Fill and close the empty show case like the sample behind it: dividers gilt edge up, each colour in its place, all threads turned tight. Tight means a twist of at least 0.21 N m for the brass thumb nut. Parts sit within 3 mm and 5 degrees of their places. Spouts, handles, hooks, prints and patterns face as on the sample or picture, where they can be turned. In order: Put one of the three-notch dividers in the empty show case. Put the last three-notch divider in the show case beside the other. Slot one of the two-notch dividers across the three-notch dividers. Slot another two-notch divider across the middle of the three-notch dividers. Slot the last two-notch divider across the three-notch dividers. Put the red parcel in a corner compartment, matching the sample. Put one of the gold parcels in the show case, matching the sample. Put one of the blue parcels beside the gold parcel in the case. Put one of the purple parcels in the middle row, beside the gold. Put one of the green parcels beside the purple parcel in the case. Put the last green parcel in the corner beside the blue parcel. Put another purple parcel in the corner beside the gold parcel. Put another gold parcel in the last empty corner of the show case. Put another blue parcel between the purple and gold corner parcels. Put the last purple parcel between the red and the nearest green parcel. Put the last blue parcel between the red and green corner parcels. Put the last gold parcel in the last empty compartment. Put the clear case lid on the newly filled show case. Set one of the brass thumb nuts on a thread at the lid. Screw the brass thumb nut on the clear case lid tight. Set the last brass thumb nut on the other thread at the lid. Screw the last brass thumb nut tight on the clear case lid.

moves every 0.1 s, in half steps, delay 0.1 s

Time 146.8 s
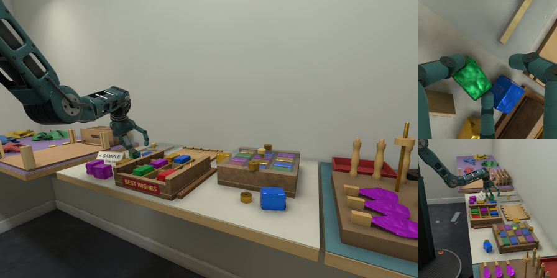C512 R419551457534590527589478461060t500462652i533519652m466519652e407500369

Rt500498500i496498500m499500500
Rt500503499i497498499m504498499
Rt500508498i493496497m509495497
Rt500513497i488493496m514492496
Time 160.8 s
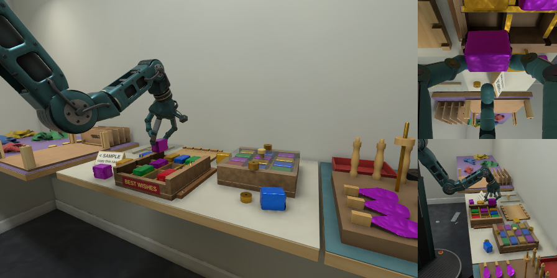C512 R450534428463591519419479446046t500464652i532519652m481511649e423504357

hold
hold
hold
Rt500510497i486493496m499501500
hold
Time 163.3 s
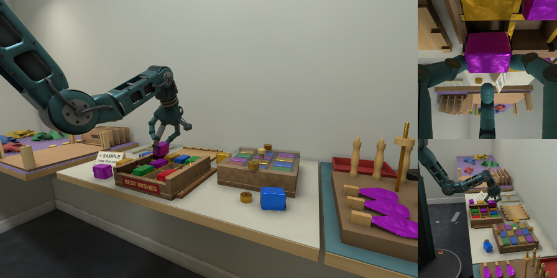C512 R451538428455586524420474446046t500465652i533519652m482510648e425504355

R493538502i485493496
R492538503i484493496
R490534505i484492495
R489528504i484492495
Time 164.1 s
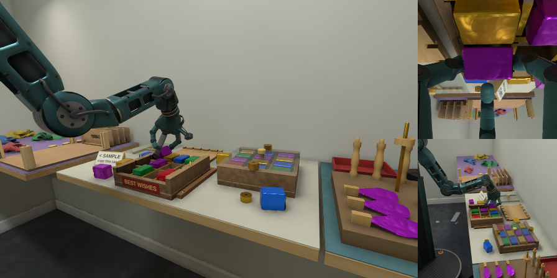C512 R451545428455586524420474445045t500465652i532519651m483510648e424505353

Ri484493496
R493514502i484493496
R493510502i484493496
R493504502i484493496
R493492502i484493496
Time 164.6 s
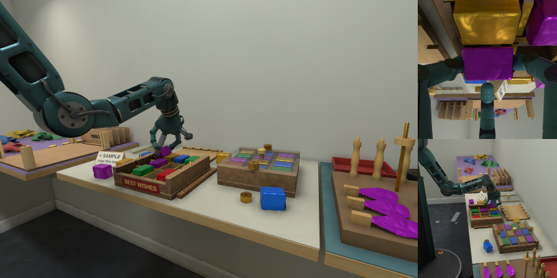C512 R451545428455586524420474446045t500465652i533519651m483510648e424505353

R493482502i483493496
R496472502i483493496
R500468500i483493495
R501472498i483493495
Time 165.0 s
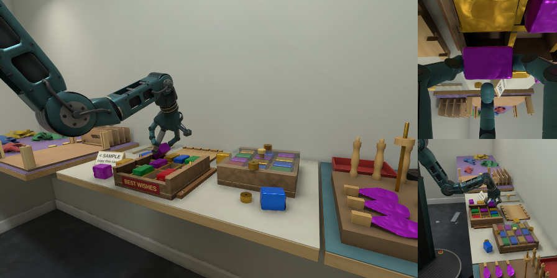C512 R450540428455586524421473445045t500465652i532519652m483510648e424505354

R503480500i483493495
R502488501i484493495
Ri484493495
Ri484493495
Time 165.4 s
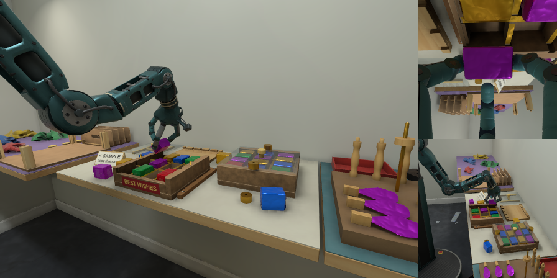C512 R450537428454586524421473445045t500465652i532519652m483510648e425504355

Ri484493495
R496498499i483493495
R473484500497500495500i483493495
R443468501494502489500i483493495
R409470501489504482500i483493495
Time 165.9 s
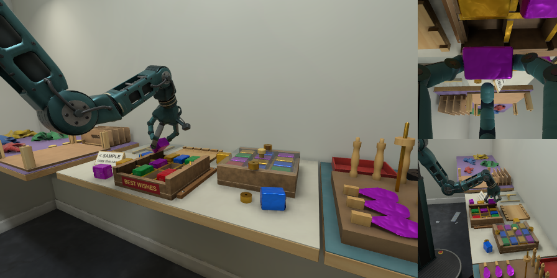C512 R445534428458588522419475447045t500465652i532519652m483510648e422505355

R387480499484504478500i483493495
R377488502480504474500i483493495
R374494502478506470500i483494495
R375502503479506469500i483494495
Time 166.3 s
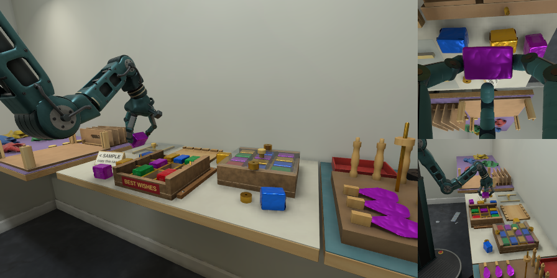C512 R419531428477597511413484453045t500465652i532519652m483510648e407506358

R377508502479506469500i483494495
R378520500479506469500i483494495
R382532501481506467500i483494495
R398556501482506471500i483494495
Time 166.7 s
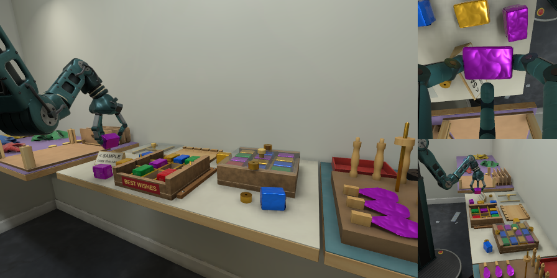C512 R394535428501600497409500458045t500465652i532519652m483510648e391503363

R416576502486504477500i483494495
R449580501489502482500i483494495
R476570500494502489500i483494495
R493540499497502495500i483494495
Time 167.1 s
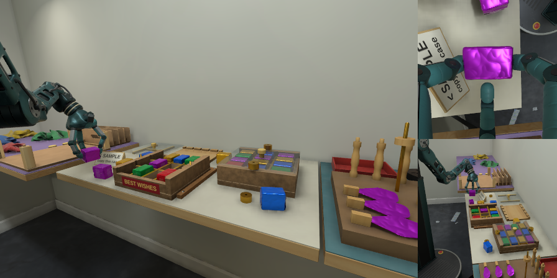C512 R382550428515598488409509460045t500465652i532519652m483510648e382499367

R498514499i483494495
Ri483494495
Ri483494495
Ri483494495
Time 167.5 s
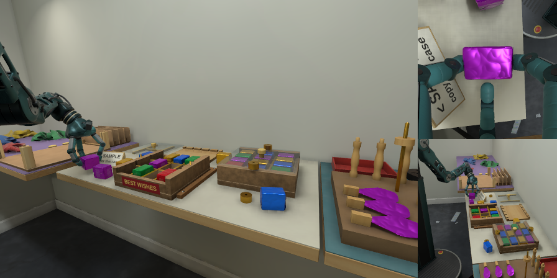C512 R381553428516598487409510461045t500465652i532519652m483510648e381499367

R503504500i483494495
R502508501i483494495
R500510500i483494495
R500510500i483494495
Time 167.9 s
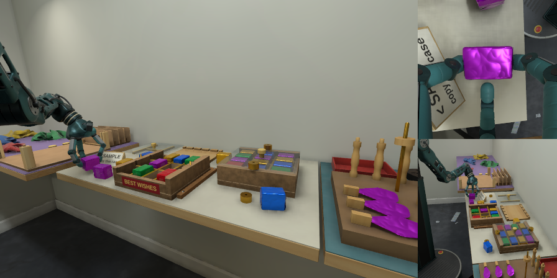C512 R382555428516598487409510461045t500465652i532519652m483510648e381499367

R500512500i483494495
R500512500i483494495
R500510500i483494495
R500510500i483494495
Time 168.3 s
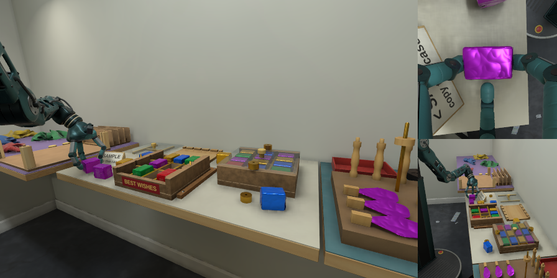C512 R382557428516598487409510461045t500465652i532519652m483510648e381499367

R500508500i483494495
R500508500i483494495
R501508498i483494495
Ri483494495
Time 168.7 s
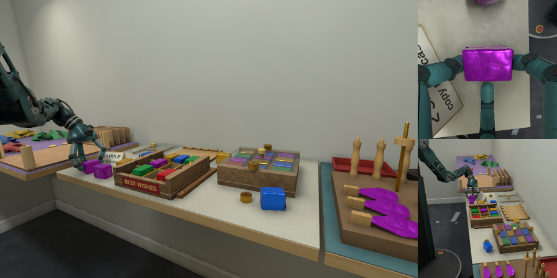C512 R382558428516598487409510461045t500465652i532519652m483510648e381499368

R501506498502500501500i483494495
Ri483494495
Ri483494495
Rt500509498i487496497
R503508497t500503499i495498499
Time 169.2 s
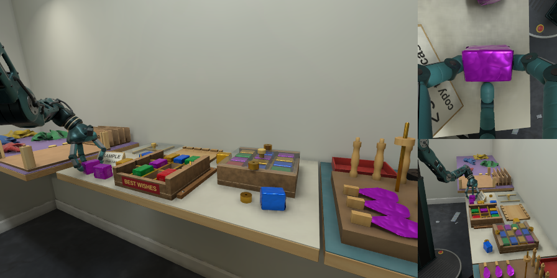C512 R381558428516598488409510461045t500464652i532519652m483510648e381499368

Rt500499500i501500500
R503498497t500499500m499501500
R503482497500500503500t500498500i501501500m498501500
R503464497511500518500t500498500i502501500m497502500
R504452495523500531500t500499500i501500500m498501500
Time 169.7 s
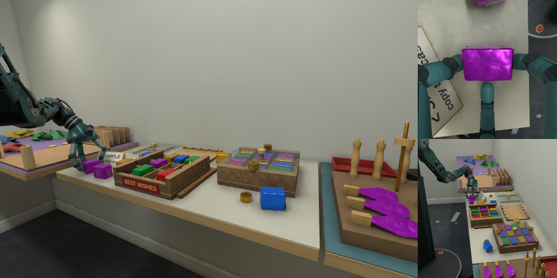C512 R382556428514598489408508461049t500462652i534520652m482511648e383501365

R508450494531498543500t500494500i506503500m490506502
R509454492538498551500m484509503
R514458491538498551500i504502500m484509503
R516460488533500544500i501500500m488507502
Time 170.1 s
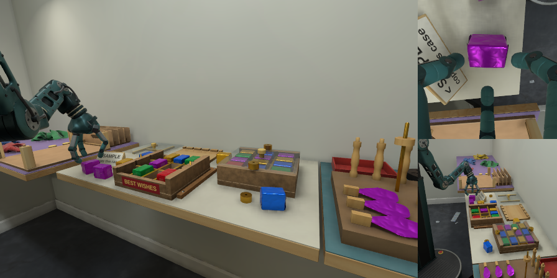C512 R383545427476596517410485459067t500456652i539523652m468518651e394510350

R511472491522500527500
R503488497509500511500
hold
hold
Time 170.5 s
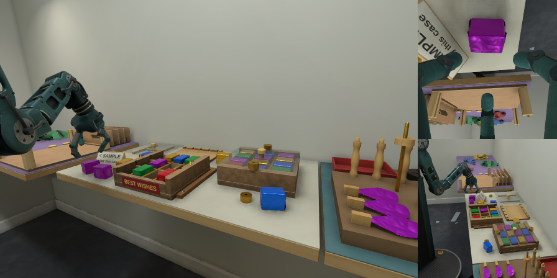C512 R384541426464590526413478457072t500456652i539523652m462522652e397512344

hold
hold
R501500498
hold
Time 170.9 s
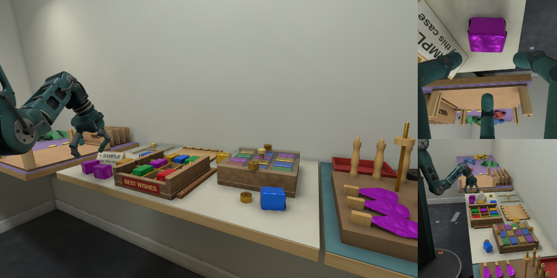C512 R384541426465590526412478457072t500456652i539522652m462522652e397512344

hold
R495520506500504500500
R488538511500506500500
R491538508500506500500
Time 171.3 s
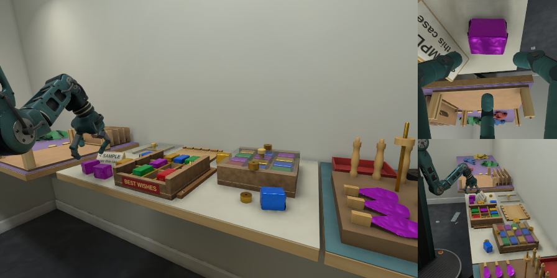C512 R382546427465590527411478460072t500456652i539522652m462522652e397512343

R495528503t500502500i498499500m501499500
R498524499t500503500i497498500m503498500
R501520498t500507499i492495499m508495499
Rt500501500i499499500m501499500
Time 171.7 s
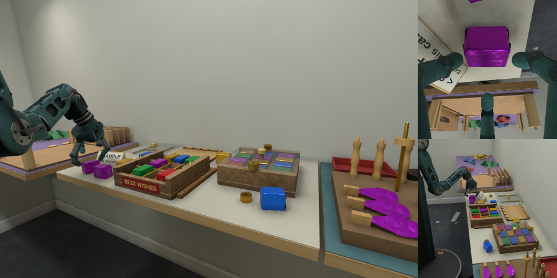C512 R382551427466590527411478460066t500459652i536521652m465520652e397512342

R500502500
R499500502m496502501
Rt500504501i497498501m503498501
Rt500504500
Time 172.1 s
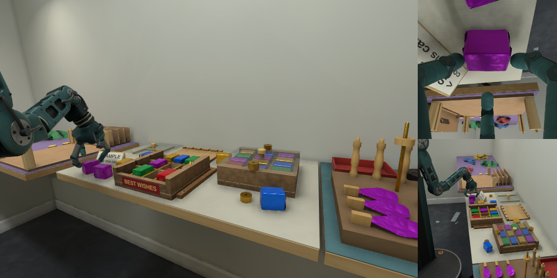C512 R382551428466590527411478460066t500459652i536521652m464521652e397512342

Rt500505500
Ri499499500m505497500
Rt500504499i496498499m504498499
Rt500507498i490494497m508495497
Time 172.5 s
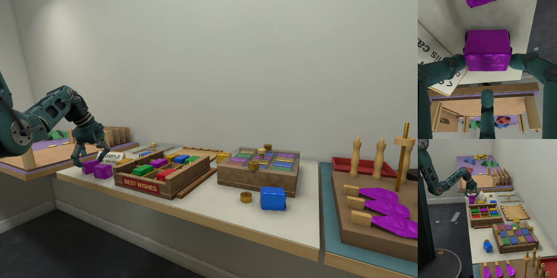C512 R382551428466590527411478460057t500462653i534519653m470517653e397512342

Rt500511497i485491495m512493495
Rt500511497
R500492500t500513497i485491495m508495497
R501478498m504498499
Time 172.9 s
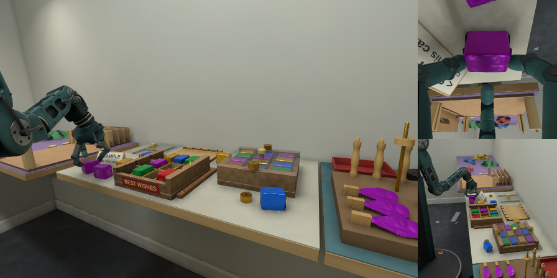C512 R382550428466590527411478460045t500464652i532518652m482510648e397512342

R508454499
R521430500498498499500
R544422501498494499500
R571430501498492499500
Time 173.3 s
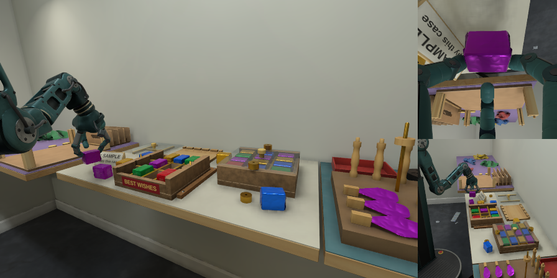C512 R389535428466590526412478458045t500464652i532518652m483510648e398511346

R592446501498492499500t500511497i486492496m499501501
R604464503498492499500
R612480502498492499500
R612490502500492500500
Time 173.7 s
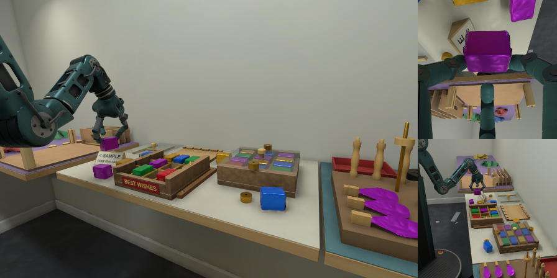C512 R412529428464591523414478453045t500464652i532518652m483510648e405509352

R612498502501492498500
R613500501500492497500
R613506501500492497500
R611512501498494499500
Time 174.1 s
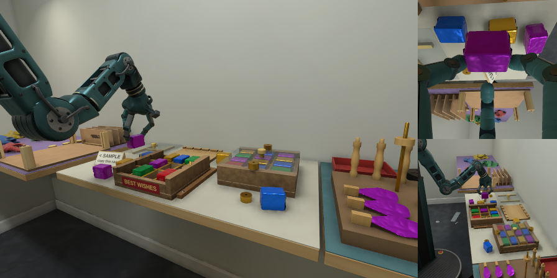C512 R433529428464591521417479448045t500464652i532518652m483510649e416506355

R597520502498494499500
R571528501
R541526499
R516512500501500498500
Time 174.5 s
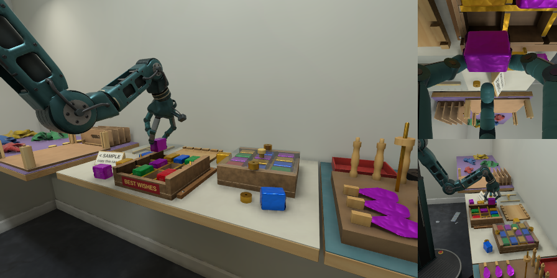C512 R449534428463591519419478446045t500464652i532518652m483510649e423504357

hold
hold
hold
hold
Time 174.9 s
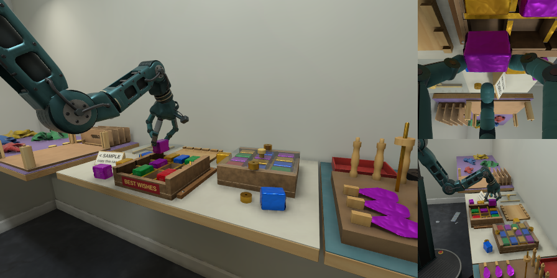C512 R450534428464591520419479446045t500464652i532518652m483510649e423504356

R497502500
R496506502
R497510500
R500514500
R500520500
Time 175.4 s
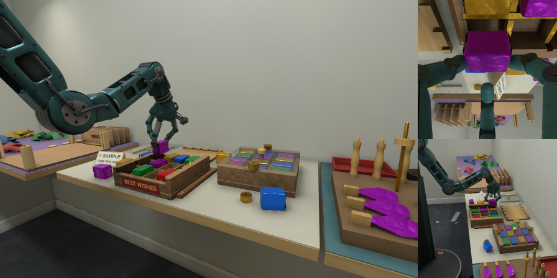C512 R449536428464591520419479446045t500464652i532518652m483510649e422504356

R500526500
R500528500
R500528500
R498526499
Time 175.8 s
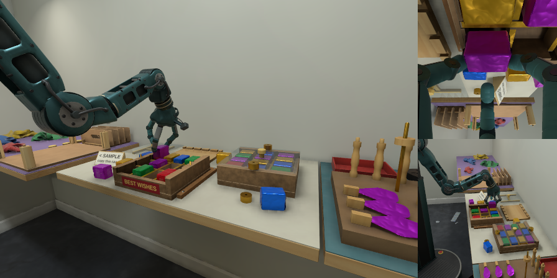C512 R449542428464591519419479446045t500464652i532518652m483510649e421505355

R498524499
R500522500
R500516500
R500508500
